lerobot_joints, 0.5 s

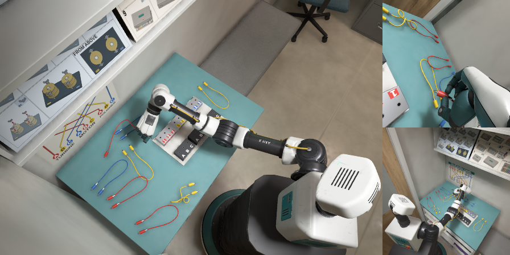R joints 62 14 53 55 -98 -89, 659 -226 111, 30 14 -94, 1 99 15, 1, tips 19 35 106, 18 57 108, 7 45 63, -10 43 56, -22 42 51. Torso joints 339. Base. Camera 421 206 1272, 4 -41 -91, -98 -20 5
{"j1.pos": 62.4, "j2.pos": 13.8, "j3.pos": 53.0, "j4.pos": 55.3, "j5.pos": -98.4, "j6.pos": -89.1, "grip.pos": 1, "thumb_x.pos": 18.9, "thumb_y.pos": 34.8, "thumb_z.pos": 106.1, "index_x.pos": 18.4, "index_y.pos": 57.1, "index_z.pos": 107.8, "middle_x.pos": 6.5, "middle_y.pos": 44.8, "middle_z.pos": 62.9, "ring_x.pos": -10.4, "ring_y.pos": 43.3, "ring_z.pos": 56.0, "little_x.pos": -21.7, "little_y.pos": 42.1, "little_z.pos": 50.8, "t1.pos": 339.2, "forward.pos": 0.0, "left.pos": 0.0, "turn_left.pos": 0.0}

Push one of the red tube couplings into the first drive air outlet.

{"j1.pos": 40.7, "j2.pos": 25.6, "j3.pos": 79.9, "j4.pos": 78.4, "j5.pos": -85.6, "j6.pos": -112.6, "grip.pos": 0, "thumb_x.pos": 18.9, "thumb_y.pos": 40.0, "thumb_z.pos": 103.8, "index_x.pos": 19.3, "index_y.pos": 52.2, "index_z.pos": 105.2, "middle_x.pos": 6.5, "middle_y.pos": 44.8, "middle_z.pos": 62.8, "ring_x.pos": -9.9, "ring_y.pos": 42.9, "ring_z.pos": 56.0, "little_x.pos": -21.4, "little_y.pos": 41.7, "little_z.pos": 51.2, "t1.pos": 339.3, "forward.pos": 0.0, "left.pos": 0.0, "turn_left.pos": 0.0}
